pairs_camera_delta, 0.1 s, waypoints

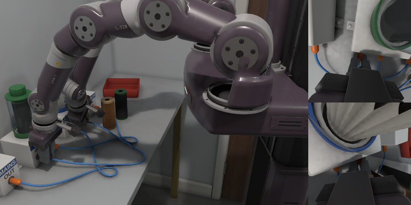R -269 69 1093, -6 51 86, 25 -83 50, 14. L -334 169 889, -18 81 56, 30 -50 81, 14. Base. Camera 1382, 0 -90 -44

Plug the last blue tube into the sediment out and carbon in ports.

R: position x=-7 y=+0 z=+2 rotation rx=+0.2 ry=-0.1 rz=-0.1 grip=-14 | L: position x=-9 y=-1 z=+2 rotation rx=+0.2 ry=-0.1 rz=+0.0 grip=-14 | base forward=+0 left=+0 turn_left=+0.0
